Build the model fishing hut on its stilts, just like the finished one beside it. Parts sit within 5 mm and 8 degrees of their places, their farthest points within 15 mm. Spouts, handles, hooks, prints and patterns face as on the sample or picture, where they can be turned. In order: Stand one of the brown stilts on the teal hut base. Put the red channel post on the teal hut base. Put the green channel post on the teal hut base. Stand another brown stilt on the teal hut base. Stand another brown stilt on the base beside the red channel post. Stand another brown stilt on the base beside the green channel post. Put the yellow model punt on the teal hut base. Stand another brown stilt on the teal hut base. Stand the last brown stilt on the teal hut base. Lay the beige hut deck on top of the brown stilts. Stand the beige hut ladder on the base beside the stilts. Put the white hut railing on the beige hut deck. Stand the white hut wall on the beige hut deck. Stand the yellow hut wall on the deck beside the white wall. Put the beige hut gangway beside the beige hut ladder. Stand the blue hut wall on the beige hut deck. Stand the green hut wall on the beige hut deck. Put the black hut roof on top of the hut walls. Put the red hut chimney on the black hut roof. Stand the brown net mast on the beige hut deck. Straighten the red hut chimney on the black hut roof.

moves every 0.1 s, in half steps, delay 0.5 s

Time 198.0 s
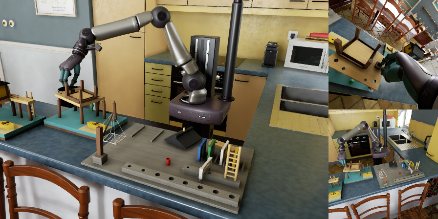C521 R401584538499600498444498417002t517554617i523578625m506565623r490543556l478542551e497510582

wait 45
R505506507t500497501i499491500m500502500
R505500507t498477508i500503502m500514503r500498502l501499502
R505498507t498450509i500517502m500530504r500499505l501499503
R503496505t499443505i500526499m500535502r500498509l500499505
R502492501t500458499i500526497m500528499l500499504
R500484500t500476496i500515496
R502464501i500504499r500500502l500500502
R503452500i500499500l501500502
R504442498
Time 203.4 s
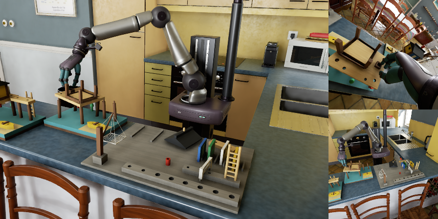C521 R402583538500600499444499417032t515533625i523582627m506578626r490541558l478541553e498510582

R506440492
R516450480502500501500l500500501
R527466463502502504500
R537482448503502505500l500499501
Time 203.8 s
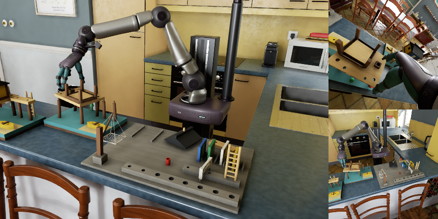C521 R401580539500600500444500417096t515489623i524607624m506606625r490540565l478540557e498509581

R544492440503502505500
R543496437503502505500
R542500439502502507500
R537512448
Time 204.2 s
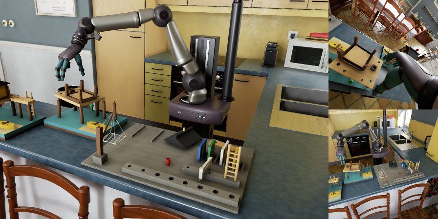C521 R403571536500600500444500417096t515488623i523606624m506606625r490540566l478540559e502508580

R530522460502502504500
R520532475
R510534488
R505526497
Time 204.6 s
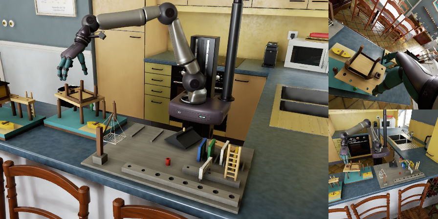C521 R409570526497600502443500418096t515487623i523606624m506606625r490540566l478539560e508505576

R502518501
hold
hold
R502500501
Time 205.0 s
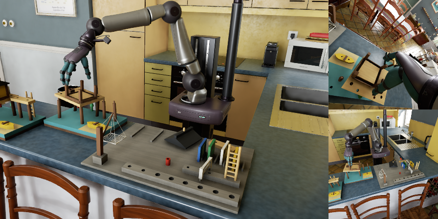C521 R413573520495600503442500418096t515488623i523606624m506606625r490540566l478539560e510504575

hold
hold
hold
hold
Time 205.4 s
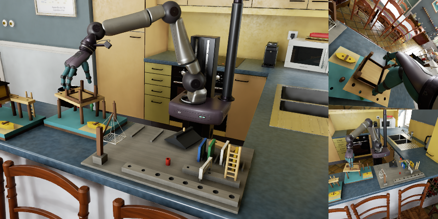C521 R414577520495600503442500419096t515488623i523606624m506606625r490540566l478539560e509504574

hold
R502506501
R502516501500498500500
R502532501
R502544501
R503546500
R503542500t500505501i500492501m500494500
R502530501i500490501
R502518501t500508501m500494500
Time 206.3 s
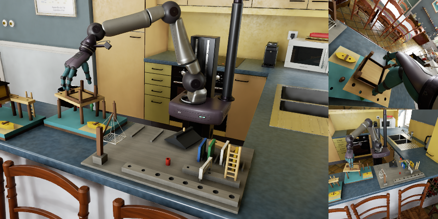C521 R414578519495600504443500418096t515488623i523606624m506606625r490540566l478539560e508504575

Rt500507501i500499501m500494501
R503504503t500502500i500499501m500494500
Rt500506501i500492501m500497500
Rt500515502i500487501m500493500r500500498l501501498
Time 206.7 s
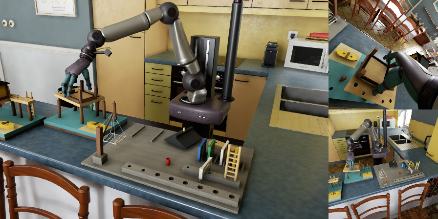C521 R414586519495600503443500418096t515490624i523601625m506603625r490540566l478539560e506505575

Rt501525502i499484501m500488500r500500497
Rt501527502i499484502m500487501l501501497
Rr500500497
Rr500500497l501500498
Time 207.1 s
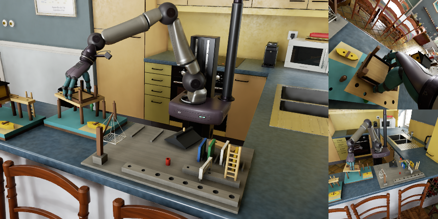C521 R414587519495600503443500418091t515494624i524601625m506600625r490540566l478539560e506505575

Rl500500498
Rr500500497l500500498
hold
Rr500501497l500501498
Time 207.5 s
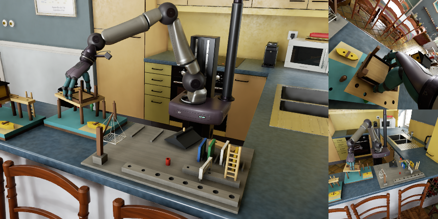C521 R414588519495600503443500418089t515495624i524598625m506599625r490540563l479540557e506506575

R502500501500498500500
hold
R500500500500496500500t502526502r500501498l500501498
R500500497500492500500
R499500494500490500500
R498500493500488500500t500527502m500489500r500502499
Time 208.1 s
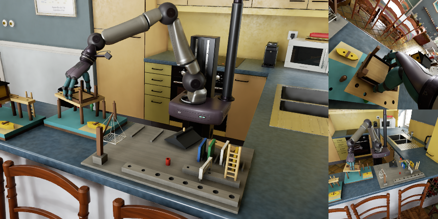C521 R414588519495600503443500418088t515495624i524598625m506599625r490541558l478541553e506506575

R498500490499486502500
R496500489499484502500
R496500489500484500500
R496500492500486500500
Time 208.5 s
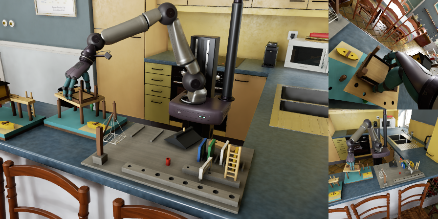C521 R413588519494600503446500416089t516494624i524598625m506598625r490542556l478542551e505506575

R496500492498490499500t498528502i500487501m500491500
R498500493497492500500
hold
R500496497499496502500
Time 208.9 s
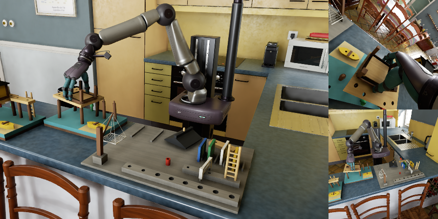C521 R413588518494600503452500412089t517493624i523597625m506597625r490543556l478542551e503507575

hold
hold
hold
R500498500
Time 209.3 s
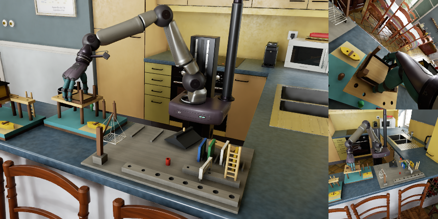C521 R412588516494600502457500410089t516493624i524597625m506597625r490543556l478542551e500508576

R498502499498498499500
R497504497500498497500t497528502m501491500
R495508496498498496500
R495510496
R494510498
R495508496498498499500
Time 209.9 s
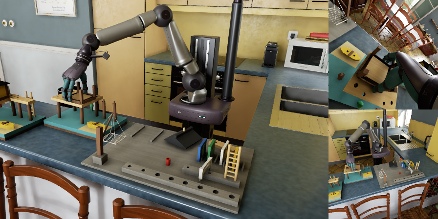C521 R412588516494600502458500409089t516493624i524597625m506597625r490543556l478542551e500509576

R497508497
hold
R498508499500498500500
hold
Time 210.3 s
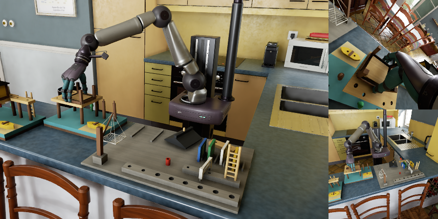C521 R412589516496600502458500409089t516492624i524596625m507596625r490543556l478542551e498509576

hold
R496510499
hold
R494510498
R494512498
Rt496530502i499489501
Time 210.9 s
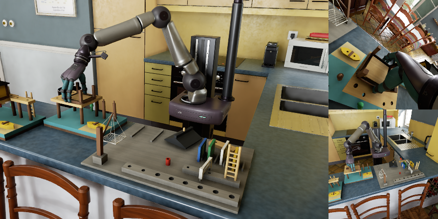C521 R411589516497600502458500409089t516492624i524596625m507596625r490543556l478542551e497510576

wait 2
R500512500
R504510501
R504506501
R504500501t497522502i500491501m500494500
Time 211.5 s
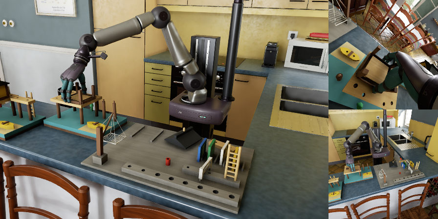C521 R411589515497600502459500409089t516492624i524596625m507596625r490543556l478542551e497510576

R502500501t499507501i500497500m500497500
R502500501t501498500i500501500m500501500
Rt501496499i500502500m501502500
Rt500495499i500503501m501505500
Rt500496499i500507500m500507500r500498504l501498502
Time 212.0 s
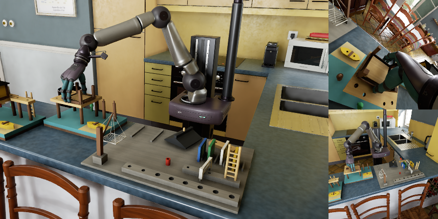C521 R411589516497600502458500409089t515493624i524597625m506597625r490543556l478542551e498510576

Rt499499500i500505500l500499503
Rt499502501m499502500r500498507l501498506
Rr500500504
R502496501r500500502l500500502
R502494501r500500503l500500502
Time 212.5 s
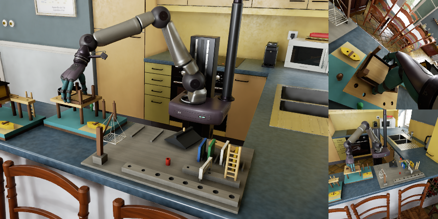C521 R411589515497600502459500409096t516488623i524601625m507601625r490543556l478542551e497510576

R502484501
R503472500r499500504
R503456500r499499504l500500501
R507444501500502500500t500509501i500495500m500494500r500499503l501500501
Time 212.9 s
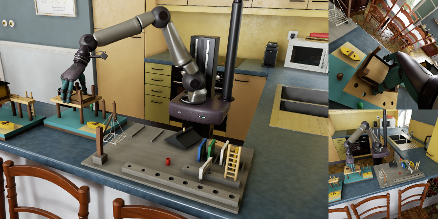C521 R411589516497600501459500409096t515489623i524604625m506605625r490541562l479539556e497510576

R523434503500508500500t500515501i500488500m500488500r500500501
R546428507498516499500t500514501i500490500m500488500r500500499
R579436508498528499500t500511500i500494499m500488500
R607450507500538497500t500512500i500492499m500488500r500500499
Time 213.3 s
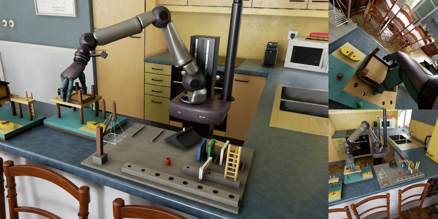C521 R411586516497600501459500409096t515489623i524604625m506604625r490541565l478539558e499509576

R627476503500546497500t500512500i500489500m500488500
R635500496498550496500t500511500i500489500m500488500
R628524488497548497500t500510500i500488500m500488500
R614540484497544497500t500509500i500488500m500488500
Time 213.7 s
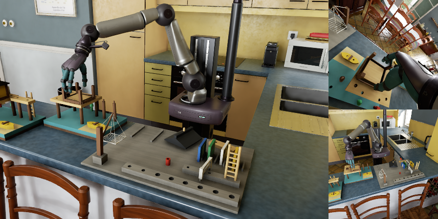C521 R416575516497600501454500411074t515503625i523592626m506593625r490540567l479539559e509504575

R591552484498534499500t500509500i500488500m500488500
R565556486498524499500t500509500i500489500m500495500
R539552490498516499500t500504500i500494500m500495500
R519544495i500498500m500499500
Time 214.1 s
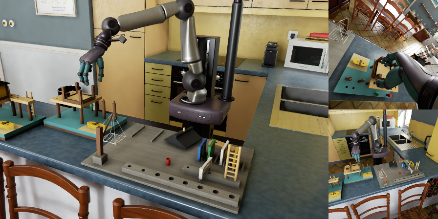C521 R436572516499600501432500427048t515517625i523581626m506578625r490540567l479539559e533498575

R507530498t500505498i500497499m500495499r500500499
R503520500t500501500i500499500m500499500
Rt500505499i500497499m500498499
Rt501507498i500496499m500497499r500500497l500500498
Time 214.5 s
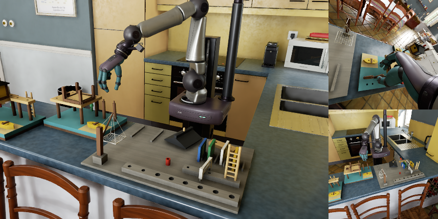C521 R450579513500600500420500440026t515526625i523568626m506566625r490540567l479539559e541498577

R500500503t500499500i501500500m500501500r500501500l500500501
Rt500497501i500502501r500500501
hold
hold
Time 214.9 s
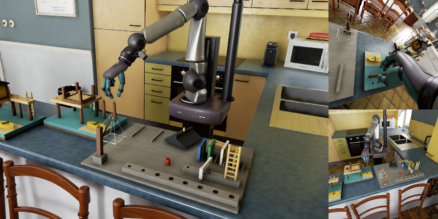C521 R453586512500600499418500443018t515530624i523564625m506563625r490540566l479539559e540498576

hold
hold
hold
R499504504
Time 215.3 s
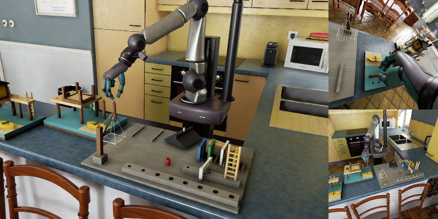C521 R453586512500600499418500443016t515532624i524563625m506563625r490540566l479539559e540498576

R499510507
R498520512
R498526512
R500528510
R499524507t500506500i500494500m500496501
R500518503
R500512503t500506500i500493500m500495500
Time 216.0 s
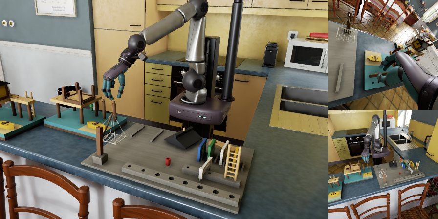C521 R453587513500600500418500443019t515530624i524564626m506564625r490540566l479539560e540498576

R500506500t500505500i500493500m500494500
Rt500505500i500493500m500496500
Rt500505500i500494499m500499499
Rt500505500
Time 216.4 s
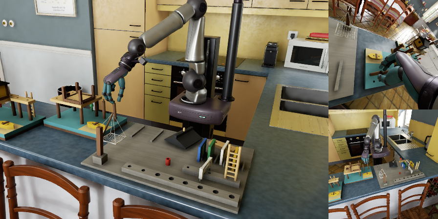C521 R453591514500600499418500443014t515532625i524561626m506562626r490540566l479539560e538498576

R503502503501500498500t500503499i500497499m500496499r500500499l500500499
Rt500506497i499496499m500493498r500500498l500500498
R501500498r500500497l500500497
R501502496t501507497r500500497
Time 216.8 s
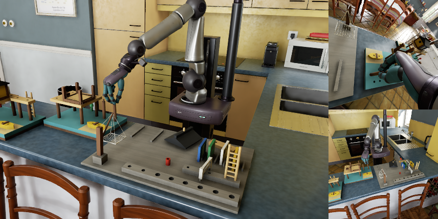C521 R452592514500600499418499443001t515539625i524552626m506558626r490540566l479539560e537498576

R502502494t501509497i499497498m500493497r500500497l501501497
R503500493t501510497r500500497
R503500493500500500500i499497499r500500497l501501498
Ri499497499r500500497l500500498
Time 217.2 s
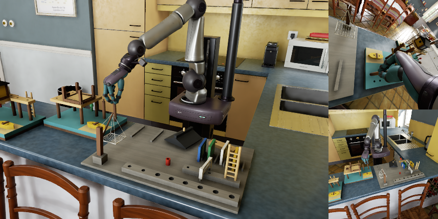C521 R453592514500600500418500443000t515540624i524550625m506558626r490540565l479539559e537498576

R503504497
R501508498r500501497l500500498
R503508500
R503508500
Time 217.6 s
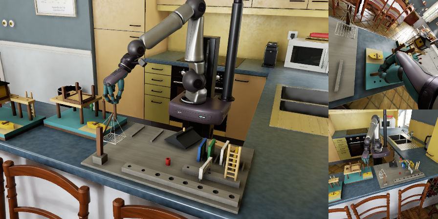C521 R453592513500600500418500443000t516539624i523549624m507557625r490540561l479540555e537498576

Rr500501499l500501498
hold
hold
R501508496r499501499
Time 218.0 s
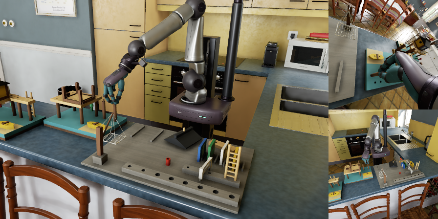C521 R453592513500600500418500443000t516539624i523549625m507557625r490541558l479541553e537498575

R502508491
R502504491
R501500496t500508497i499498499m499496498r500501500
R501498498t500503500i500499500m500498500
Rt500499500i500501500m500501500r500499500
Rt500497500i500503500m501503500r500499500
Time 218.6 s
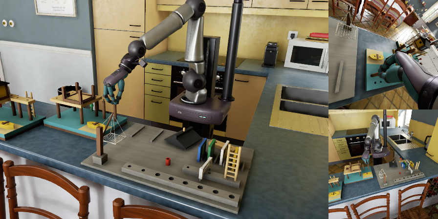C521 R453592512500600500418500443000t516539624i523549625m507557625r490542556l478541551e537498575

Rt500495500i500505500m500506500
Rt500493499i500510500m500507500r500499504l500499504
Rt500495500i501509501m500502500l500499503
Rt500498500m500499500r500499507l501498506
